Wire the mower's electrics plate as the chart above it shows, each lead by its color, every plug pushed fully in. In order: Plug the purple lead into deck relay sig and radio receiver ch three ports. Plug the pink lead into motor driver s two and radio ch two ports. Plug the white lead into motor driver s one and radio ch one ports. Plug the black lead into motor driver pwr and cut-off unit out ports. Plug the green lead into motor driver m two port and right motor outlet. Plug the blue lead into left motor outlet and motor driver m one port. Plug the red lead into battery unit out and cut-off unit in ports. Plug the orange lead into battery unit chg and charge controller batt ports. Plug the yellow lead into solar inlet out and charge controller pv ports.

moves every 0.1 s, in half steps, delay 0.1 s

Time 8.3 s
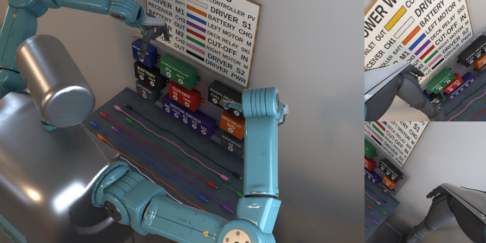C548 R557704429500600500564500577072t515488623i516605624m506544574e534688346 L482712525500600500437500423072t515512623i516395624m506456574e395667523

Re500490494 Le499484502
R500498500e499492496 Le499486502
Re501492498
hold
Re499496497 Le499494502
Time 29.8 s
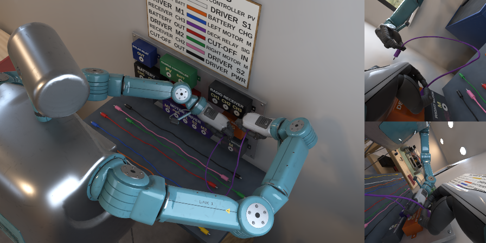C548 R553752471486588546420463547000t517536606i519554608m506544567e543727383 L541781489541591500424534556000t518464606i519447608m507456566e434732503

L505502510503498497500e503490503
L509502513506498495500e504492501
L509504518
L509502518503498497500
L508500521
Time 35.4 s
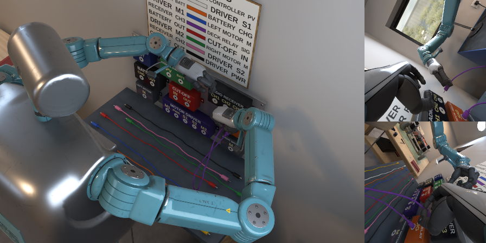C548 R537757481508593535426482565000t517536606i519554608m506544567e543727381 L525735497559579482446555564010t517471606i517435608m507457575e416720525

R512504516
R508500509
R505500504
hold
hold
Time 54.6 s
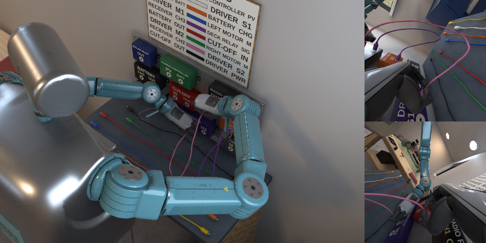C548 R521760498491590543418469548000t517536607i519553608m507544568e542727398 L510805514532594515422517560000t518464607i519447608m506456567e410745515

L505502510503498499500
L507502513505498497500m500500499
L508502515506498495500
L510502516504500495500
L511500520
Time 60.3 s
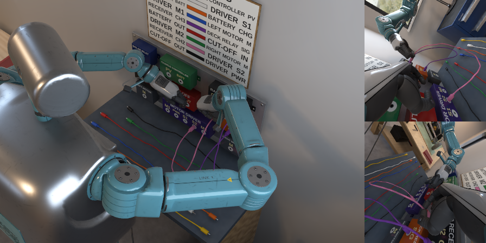C548 R530758490528594519426508567000t518536607i519553608m507544567e546714397 L500770519543590507427530562010t517471607i518435608m506456574e393733529

R505500506 L475428520494500494500
R503500503 L484454512495500496500
R501500503 L494478506499500497500
hold
L500498500
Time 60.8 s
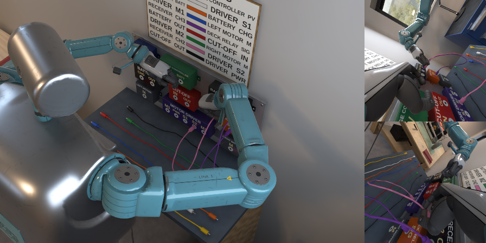C548 R531758492528594519426509567000t518536607i519553608m507544568e546715398 L495753523548588503429537560010t517471607i518435608m506456574e386728531

R502500501
hold
R500500500
hold
R500500500
R503498503495500503500
R506496506492500506500
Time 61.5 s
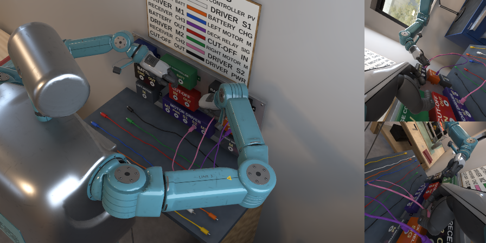C548 R531758492528594519426509567000t518536607i519553608m507544568e546715398 L494753523548588503429537560010t517471607i518435608m506456574e386728532

R510496509491500508500
R509496511494500506500
R510496509
R508498509
R508500507
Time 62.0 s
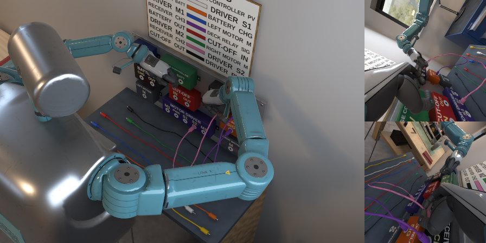C548 R533757494523596513425509566000t518536607i519553608m507544568e545714403 L495753523548588503429537560010t517471607i518435608m506456574e386728532

R506500506
hold
R505500504500502500500
hold
Rt500504498i501496498
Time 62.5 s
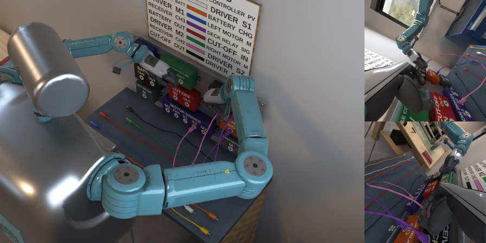C548 R534757495523596513426509566000t518536607i519553608m507544568e544714404 L494753523548588503429537560010t517471607i518435608m506456574e386728532

Rm500500499
R505502504501500498500t500505498m500500498
R506502506i501495497
R508502507503500497500m500500498
R510502509506500495500
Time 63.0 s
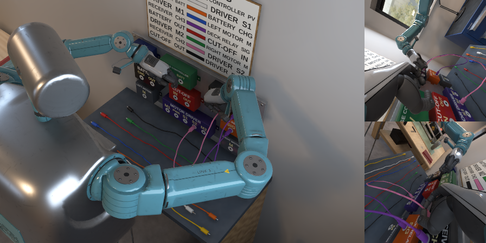C548 R535758495524596513426509566000t518536606i519553608m507544566e544714405 L494753523548588503429537560010t517471607i518435608m506456574e386728532

R512502510506500495500
R514502510505500497500
R517502514
R521500515
R519500514501500498500
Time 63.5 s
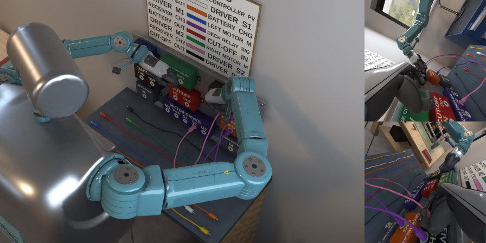C548 R536758497526595517425509566000t519536606i520553608m507544565e544715405 L494753523548588503429537560010t517471607i518435608m506456574e386728532

R522498515
hold
R521500515
R515500511
R510500507
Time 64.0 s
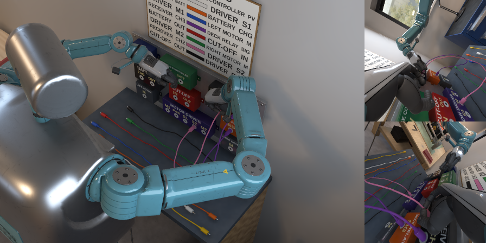C548 R536758497526595517425509565000t519536606i520553608m507544565e544715406 L494753522548588503429537560010t517471607i518435608m506456574e386728532

R508500507
R506500506
hold
hold
Rt499504499i500496498 L498518506500492500500
R506500506t499500499i500501499m499500503 L490538512503482499500
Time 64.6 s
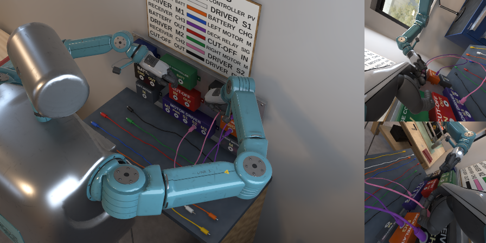C548 R536758497527595517425509566000t519536606i520553608m507544565e544715405 L494753523548588503429537560010t517471607i518435608m506456574e386728532

R506498506t499495501i499508500m499500506 L476562518507468498500
R505494504t499493501i498511500m500499506 L464578522507458498500
R500484500t499493502i498512501m500500502 L449580518505454497500
R495476494t499495500i498510501m500500502 L436576511503452497500e424564460
R498472479502506501500t500499500i500503500m500500502 L432560510503456499500e431576445
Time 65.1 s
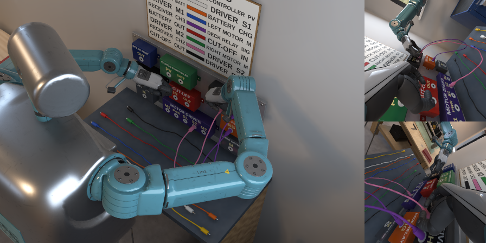C548 R536757497527595517426509566007t518530607i518563608m506543571e544714404 L486769527545587521415535538010t517471607i518435608m506456574e373734529

R509468465504514501500t500500499i500499500m500500504 L436546510502462501500
R533480454507528504500e513486437 L441538509502468501500
R559500445509542505500e511492418 L439538506499470502500
R568522437511548505500 L436536505499470502500
R561540431509550505500 L434532505499470504500
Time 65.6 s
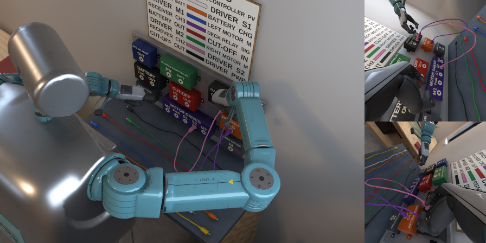C548 R543751487528594516440504580010t518529606i517565608m506543574e547711391 L469782530536587535407536508010t517471607i518435608m506456574e357749516

R550558427507552504500 L432530504499470504500
R537572428507552504500 L432530502496470505500
R521584425505550504500 L432528502496470505500
R507590423503548503500 L432526502496472505500
R494590425504548501500 L432526502496472507500
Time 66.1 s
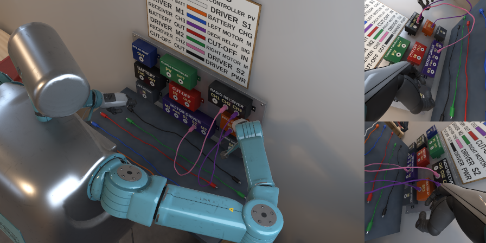C548 R555768468531595509483496598010t518529606i517565608m506543574e545715369 L450790530522589541407532481010t517471607i518435608m506456574e344753503

R483590426502548501500 L432526502495472509500
R471586426500546500500 L434524503495472509500
R458578426498548499500 L438524504495472511500
R440564429496550499500 L440524504495472511500
R427548431495550496500 L444522504495472511500
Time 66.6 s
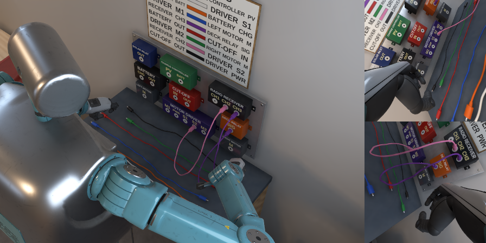C548 R549791447531595496526495596010t518529606i517565608m506543574e540722357 L431797531505592540413524456010t517471607i518435608m506456574e335753494

R416530439495548494500e488548513 L448522505494472513500
R413516448496544492500e487556527 L452524506493474515500
R430528470495534494500 L456524507493476515500
R454554492495522496500 L462524507494476513500
R471566514496512499500 L471526506495480511500
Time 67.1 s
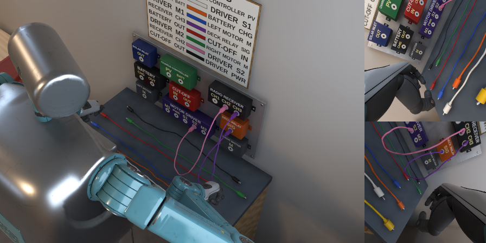C548 R529800431530593481562496578010t518529606i517565608m506543574e536735361 L417803532486593533425512435010t517471607i518435608m506456574e333754490

R475562528 L480528504497484510500
R468542536 L488530505498488508500
R459520538 L493530502
R454508540 L497528501499498502500
R454504540 L498524499
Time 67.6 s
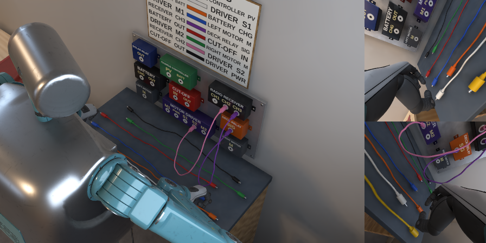C548 R519813438530593478566497575010t518529606i517565608m506543574e529750371 L411811533475593528434504425010t517471607i518435608m506456574e336758487

R458504535e479528546 L500516500
R463506531 L500510500
R475506521 L500506500
R488506513 L500504500
R496506505
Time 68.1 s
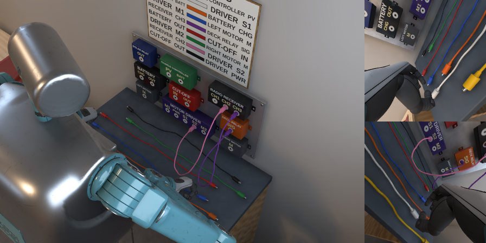C548 R509815446530593478566497575010t518529606i517565608m506543574e523757382 L411815533474593527434504425010t517471607i518435608m506456574e336759486

L500502500
R500502500
hold
hold
R501506498500498500500 L501508498
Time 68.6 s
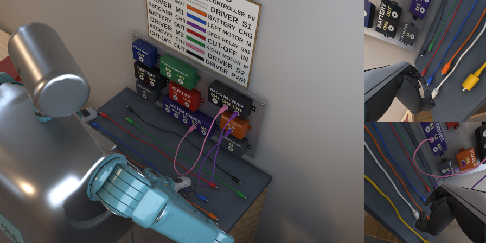C548 R509815447530593478566497575010t518529606i517565608m506543574e523758382 L411816533474593527434504425010t517471607i518435608m506456574e336759485

R499512497 L499516496
R499520497500496500500 L498526493500502500500
R498526499500496500500 L496532492e501502496
R499528497 L497530495
R499524497500498500500 L499524497
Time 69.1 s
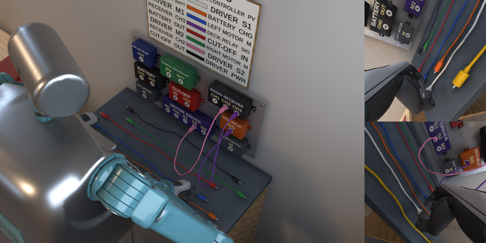C548 R508820447531593478564497577010t518529606i517565608m506543574e522758382 L410821531474593528433504426010t517471607i518435608m506456574e337760484

R498518499 L503516499
R500514500 L502510501
R500510500 L503506505
R500506500 L505504506
R500504500 L503504503
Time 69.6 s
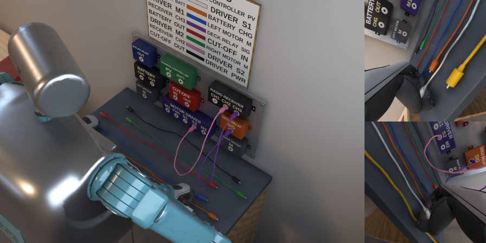C548 R508824446531593479563497577010t518529606i517565608m506543574e521760381 L411825532475593528433504426010t517471607i518435608m506456574e338761483

L501504503
hold
hold
Lt501499500
hold
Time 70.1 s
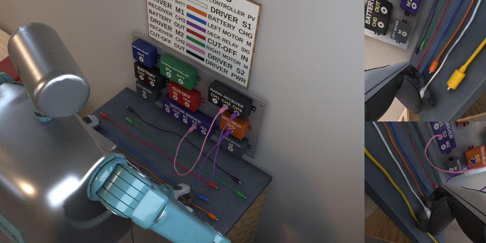C548 R508825446531593479563497577010t518529606i517565608m506543574e521760381 L411825532475593528433504426011t517471606i518435608m506456574e338761484

Rt500502500i500497500 Lt501497500i500503500
Rt500505500i501495500 Lt501495500i501505500
Ri501495500
Ri501495500 Li500505500
Ri501495500 Li500505500
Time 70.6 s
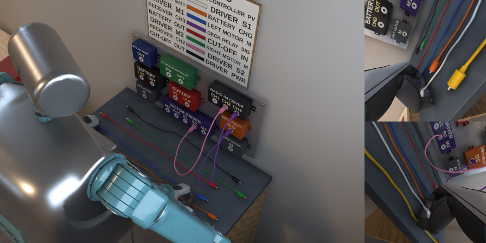C548 R508825446531593479564497577004t518533606i518561608m506543574e521760381 L411825532475593528433504426004t518467606i518439607m506456574e338761484

R500502500t500501500i500495500
Rt500502500i500495500 Lt500498500i501505500
Rt500503500i500495499 Lt500497500i501504500
Rt500503500i501495499 Li501504501
Rt500499500i500499500 Lt500502501i500502501
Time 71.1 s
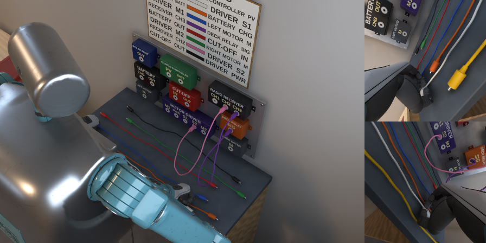C548 R508825447531593479564496577000t518536606i519555608m506543574e521760381 L411825533475593528433504426000t518464606i519445607m506456574e339761484

Rt500501499i500497499m500500499 Lt500500499i500501499
Rt500503498i500496498m500500497 L499504497t500497498i500503498m500500497
Ri501496498
R500496500i501496498m500500497 L501498498m500500497
R500488500m500500497 L501490498m500500497
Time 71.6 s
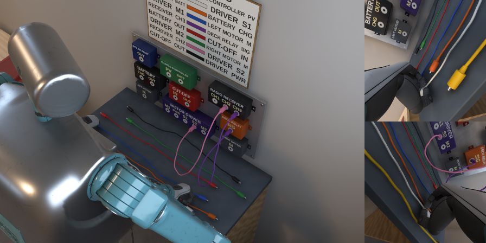C548 R508825446531593479564497577000t518536606i519554608m506544572e521760381 L411825532475593528433504426000t518464605i519446607m506456571e339761484

R500474500m500500497 L500474500m500500497
R500464500m500500497e511488504 L497464501t500499500i500501500m500500497
R500464500m500500497 L497464501
R500472500t500502499i500497499m500500497 L500470500t500498500
R500484500m500501499 L500482500i500502499
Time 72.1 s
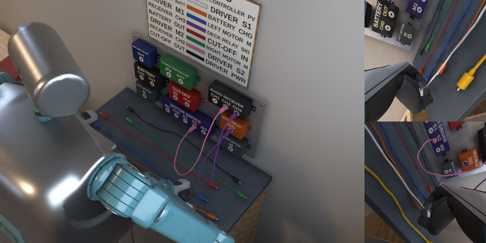C548 R508817446531593479563497577000t518536606i519553608m507544567e523758381 L411818532475593528433504426000t518464606i519446608m506456568e337759485

R500494500 L500494500499500502500
Rm500500501
Rm500500501
hold
hold
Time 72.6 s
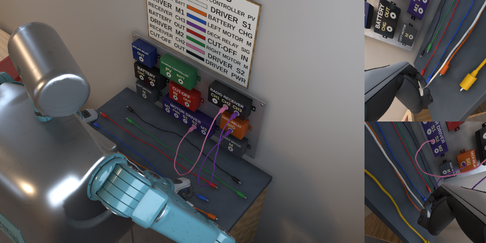C548 R508816446531593479564497577000t518536606i519553608m507544567e523757381 L411816532474593527433503426000t518464606i519446608m506456568e337759486

hold
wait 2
R500506481492496504500 L513498498496508501500
R500512460486492510500 L531496493493516502500
R506516433477484520500 L557490486488528505500
R516512415470476528500 L579488481482540505500
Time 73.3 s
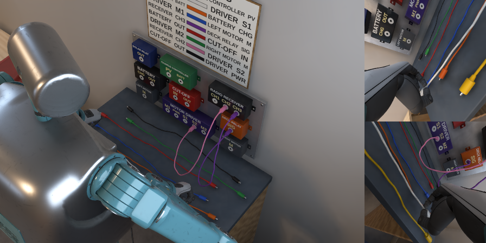C548 R508818440527592473560505580000t518536606i519553608m507544567e524756379 L416816531475593526427500431000t518464606i519446608m506456568e338759487

R534492418470470535500 L594486479480550502500
R549468436476468538500 L599486476479554500500
R566440462484464537500t500503499m500500501 L598484476482550497500
R577418488495462536500 L595484477485548493500t500497499i500503499
R579404514505462531500i501496498m500500499 L591486478488548492500i501503499m500500499
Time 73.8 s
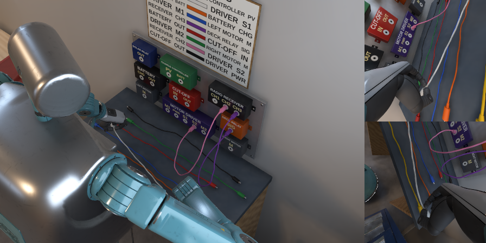C548 R520810423509590458527538588000t518536606i519553608m507544567e537734361 L441812525485597520405491470000t518464606i519446608m506456568e352760500

R578398532515462528500t500504499m500500498 L591486478489546488500t500496498i501504498m500500498
R573398548520462523500 L591486478492546485500
R568400559526460518500t500504498m500500498 L589486475495546484500m500499498
R559406566531458516500 L587486477497546482500
R551412572534458513500 L586488479502544482500
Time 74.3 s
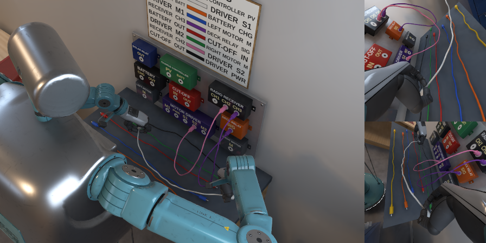C548 R539783435501597476486524596000t518536606i519553608m507544565e540715355 L466809519504599516401501514000t518464606i519447608m506456565e368760508

R540420575535456509500 L584488480504542480500
R531430577536454505500e516506545 L578488478506542481500
R518442577539454502500 L572488483508538481500
R508452576540454498500 L567490487510534482500
R498464573540454493500 L557494499509526486500
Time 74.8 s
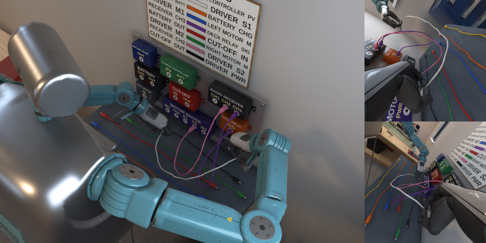C548 R547764457498600509447491585000t518536606i519553608m507544565e544716364 L489805514526595515414515550000t518464606i519447608m506455565e385757512

R491474570538454491500 L545498510507516492500t500497499
R485484560535458490500 L531502516503508497500t500498499i500502499m500501501
R485492548530466490500 L520502517m500501502
R489496530519480493500 L512500514
R493498515509490497500 L506500508m500500502
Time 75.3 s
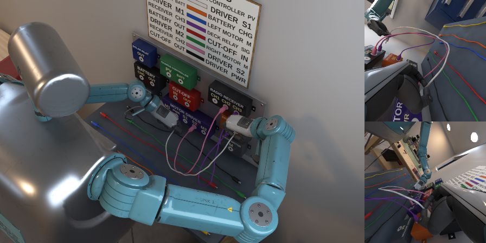C548 R544759474496592539420474554000t518536606i519553608m507544565e545723378 L498805517532593516421518559000t518464606i519446608m506456566e396755512

L503500505
hold
hold
hold
R487494509501500503500
R469488518
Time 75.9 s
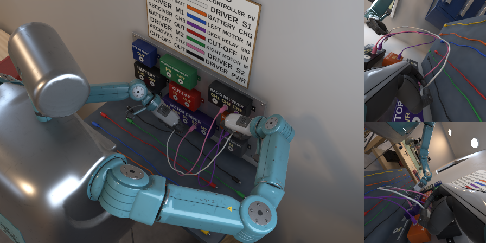C548 R544759475496591541418474551000t518536606i519553608m507544565e544724380 L499805518532593516421518559000t518464606i519446608m506456567e397754512

R448480534503498503500
R432474552505498506500e502500534
R424482571504496508500e500504554
R425494579505496506500e495510570
R430508577503496503500
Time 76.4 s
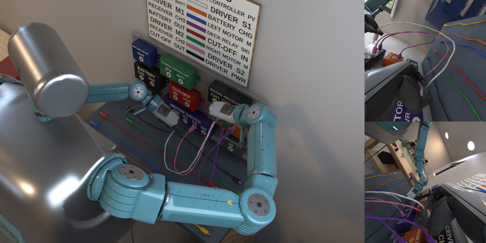C548 R529754487492590543419469549000t518536606i519553608m507544565e544724387 L499805518532593516421517559000t518464606i519446608m506456567e397755512

R441518570501496503500 L502500501
R456520553
R470518537
R483510520500500500500
R494504506
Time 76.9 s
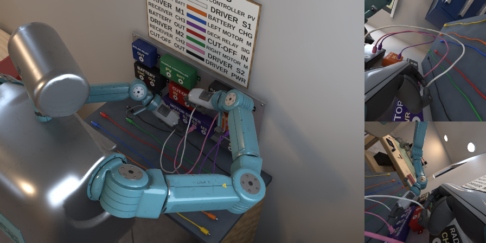C548 R514758503488589544418467547000t518537606i519553608m507544565e541729403 L499805518532593516421517559000t518464606i519446608m506456567e397754512

hold
hold
R500500500
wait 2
L501500503
L505500506
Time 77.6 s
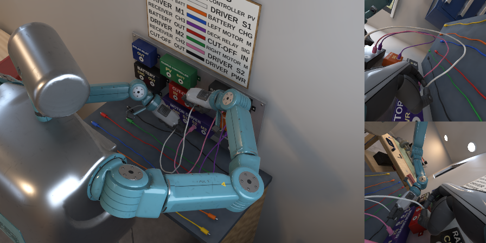C548 R513758504489589544418467547000t518537606i519553608m507544565e540729404 L499805518532593516421517559000t518464606i519446608m506456567e397754512

L508498509
L510498509
L510500509
L508500509
L505500510
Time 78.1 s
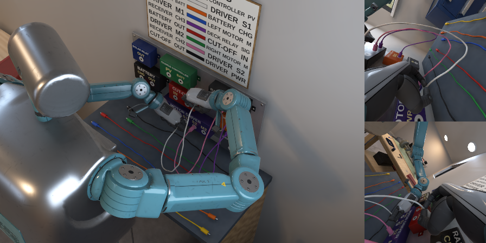C548 R513758504489589544418467547000t518537606i519553608m507544565e540729404 L501805520532593516421517559000t518464606i519446608m506456567e400754512

L506498508
hold
hold
L501500503
hold
